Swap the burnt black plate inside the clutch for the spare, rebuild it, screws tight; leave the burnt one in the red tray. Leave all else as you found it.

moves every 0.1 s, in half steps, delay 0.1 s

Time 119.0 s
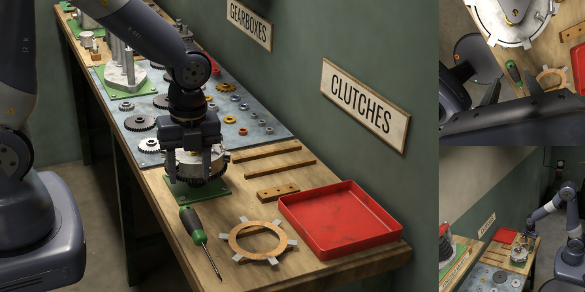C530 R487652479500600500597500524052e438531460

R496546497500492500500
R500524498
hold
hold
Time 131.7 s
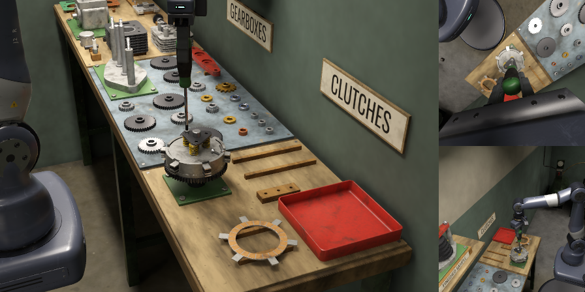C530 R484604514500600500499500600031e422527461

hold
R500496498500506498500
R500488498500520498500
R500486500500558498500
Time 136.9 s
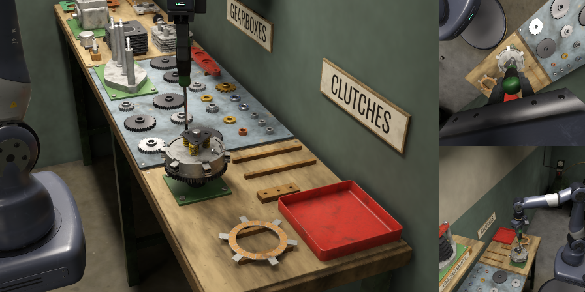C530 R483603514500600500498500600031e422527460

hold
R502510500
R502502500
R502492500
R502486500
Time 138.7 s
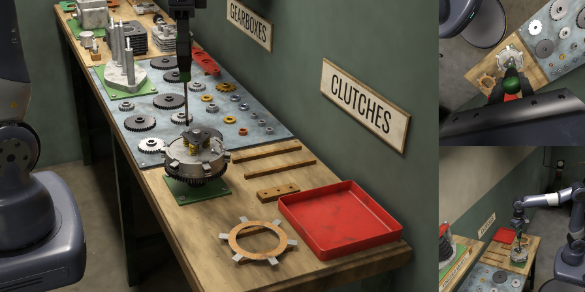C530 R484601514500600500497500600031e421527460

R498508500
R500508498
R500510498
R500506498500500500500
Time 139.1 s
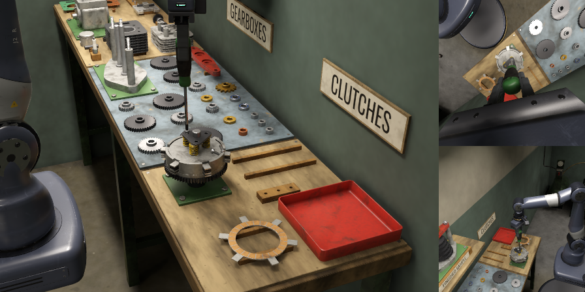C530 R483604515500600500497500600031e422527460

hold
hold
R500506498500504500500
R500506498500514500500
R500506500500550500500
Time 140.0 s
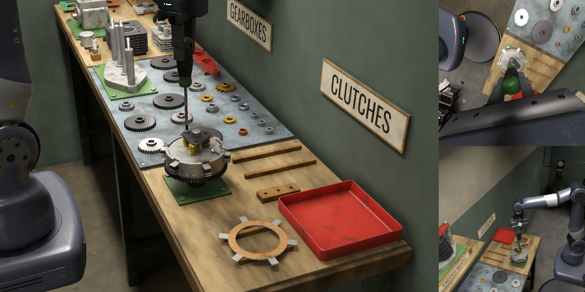C530 R484604515500600500553500585031e423527461

R504506499500620498500
R505506497500620500500
R505506497500620498500
R503506496498620498500
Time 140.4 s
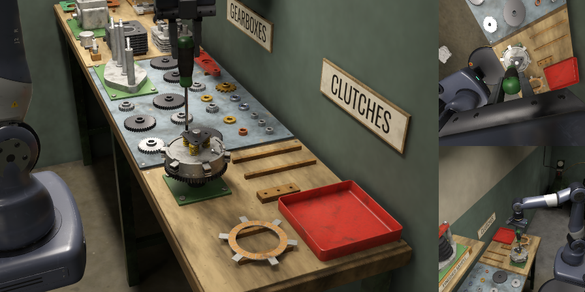C530 R484604515500600500599500512031e423527461

R503506496498618498500
R503506494498618498500
R501506494500620498500
R501506494498622498500
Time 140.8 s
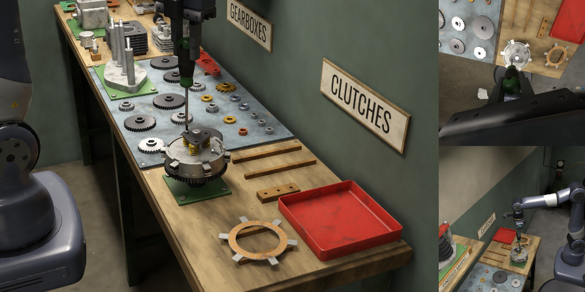C530 R485604514500600500572500431031e423527461

R501506496498620498500
R499506496498620498500
R499506494498620498500
R499506494498620498500
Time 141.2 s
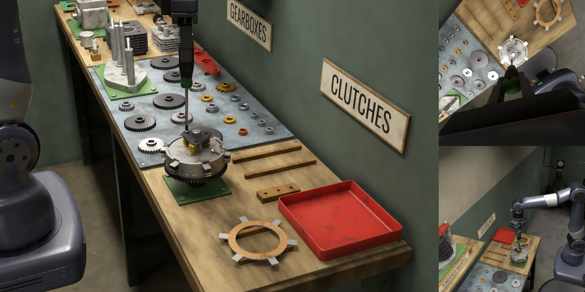C530 R485604514500600500491500400031e423527461

R499506496498620498500
R497506495498620498500
R496506497498620498500
R496506497498620498500
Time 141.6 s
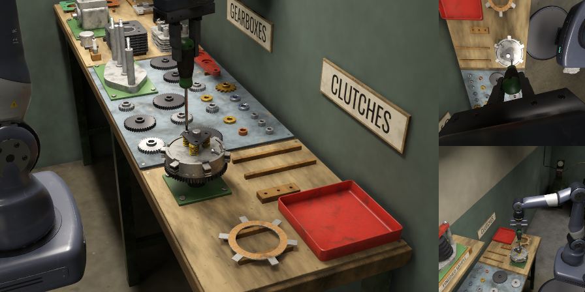C530 R484604513500600500417500445031e422527460

R498506500498612500500
R498506498498570500500
R498506498498526500500
hold
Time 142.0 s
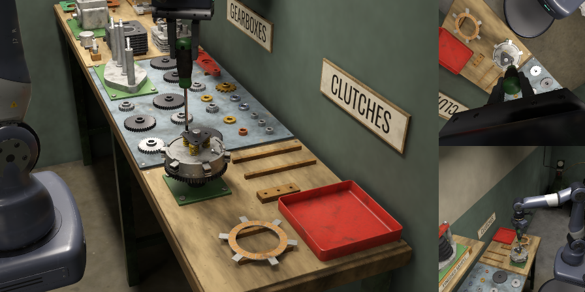C530 R484604514500600500401500515031e422527460

hold
R500504498500496500500
R500504498500486500500
R503504496500450500500
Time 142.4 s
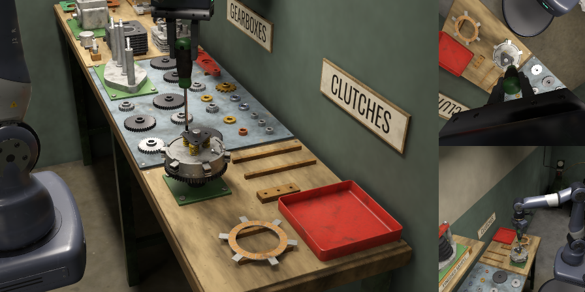C530 R484604514500600500401500516031e422527460

R503502496500410500500
R503502496500390500500
R504504499500382500500
R504504499500380502500
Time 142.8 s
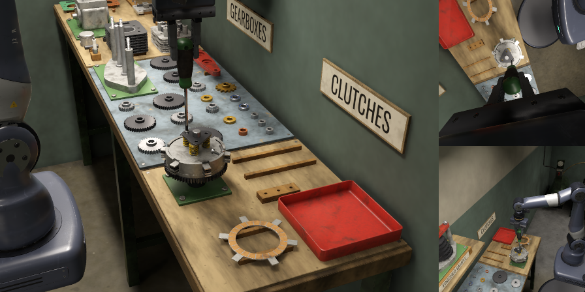C530 R484604513500600500408500460031e422527460

R504504499500380502500
R502502500500380500500
R502502500500380500500
R502504500500382500500
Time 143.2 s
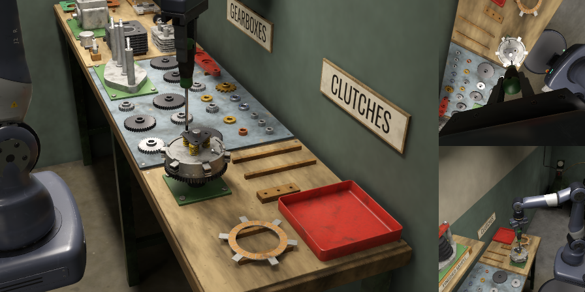C530 R485604514500600500474500403031e423527460

R502504500500382500500
R500504500500380500500
R500504502500380500500
R500502502500380500500
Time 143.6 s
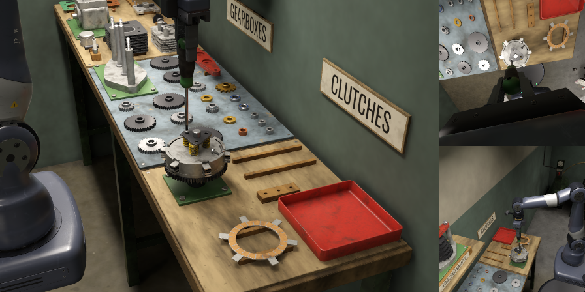C530 R485604514500600500558500419031e423527461

R500502502500380502500
R498504500500380500500
R496504499500380500500
R496504499500380500500
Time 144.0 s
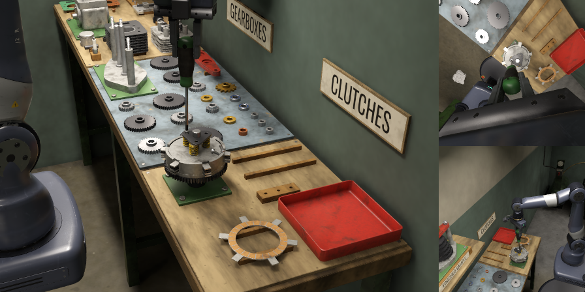C530 R485604515500600500600500495031e423527461

R498502498500380502500
R498502498500382502500
R497502495502380500500
R497502495502380500500
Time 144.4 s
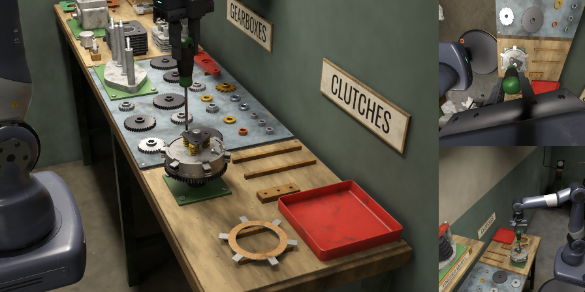C530 R484604515499600500567501574031e423527461

R499504496500390500500
R498504498500430500500
R498504498500474500500
hold
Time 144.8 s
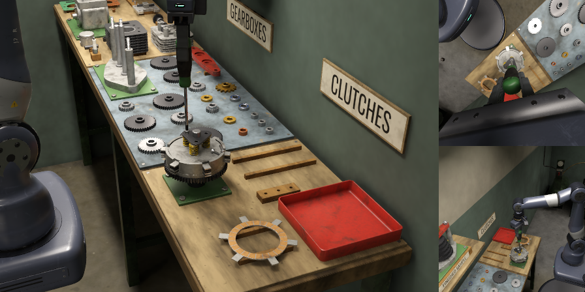C530 R483604515500600500502500600031e422527460

hold
R500494498500506500500
R500488498500520500500
R502488500500558500500
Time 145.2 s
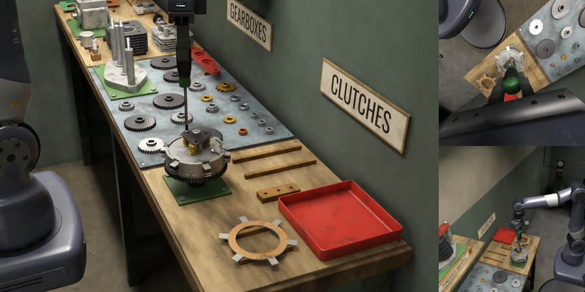C530 R483604515500600500499500600031e422527460

R502494500500596500500
R502498500498614498500
R502498500498616498500
R502498498500616498500
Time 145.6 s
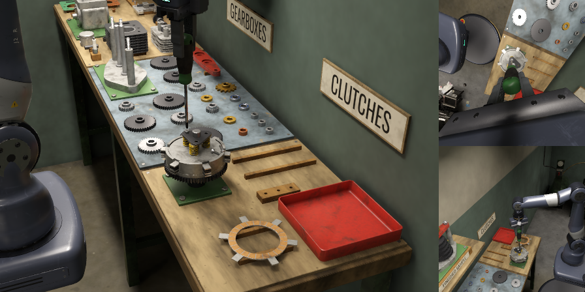C530 R484602515500600500557500582031e422527461

R505498497500616500500
R503498496500618500500
R502500498500618498500
R501500496498616498500
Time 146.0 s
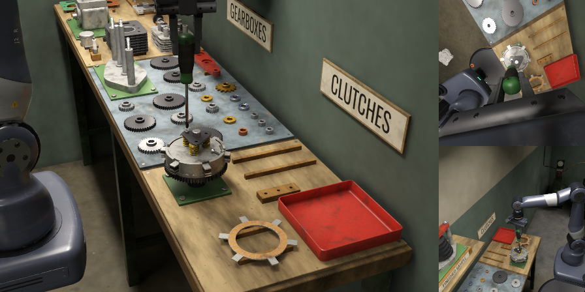C530 R485602515500600500600500508031e423527461

R501500496498616500500
R503498496500618500500
R501498496500616498500
R499498494500616498500
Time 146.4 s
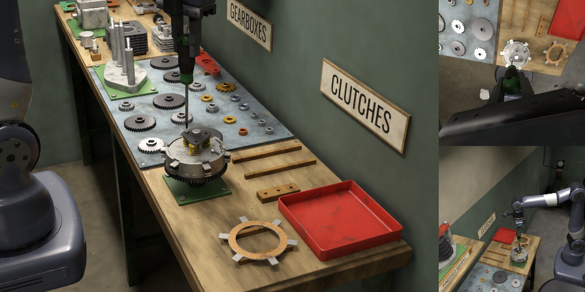C530 R485602514500600500570500428031e423527461

R499500496500616498500
R499500496500618498500
R499498496500618500500
R497498495500616500500
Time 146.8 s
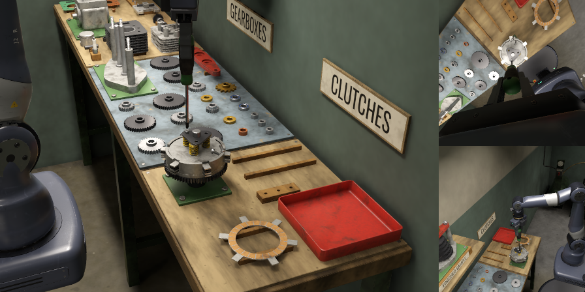C530 R485602514500600500489500401031e422527460

R496498497498616498500
R496498497498618498500
R496498497500618498500
R496500499500616498500
